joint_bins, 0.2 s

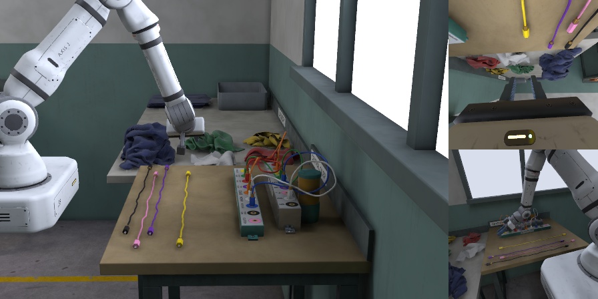R joints -25 36 122 105 48 22, 480 372 990, 9 83 -55, -100 7 -6, 32. Torso joints 569. Camera 532 -1305 1420, 3 96 -27, 100 -3 0

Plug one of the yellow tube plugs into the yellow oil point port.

123 146 134 163 137 107 74 128
